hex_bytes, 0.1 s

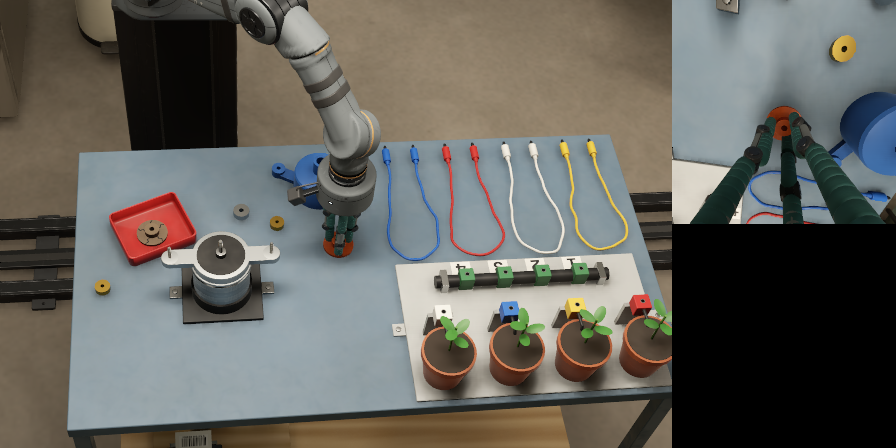R 120 1615 1127, 0 100 0, -85 0 52, 23. Camera 1634, 6 81 58, 100 -7 0

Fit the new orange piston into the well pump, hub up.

8027FF7CF800800800DFE
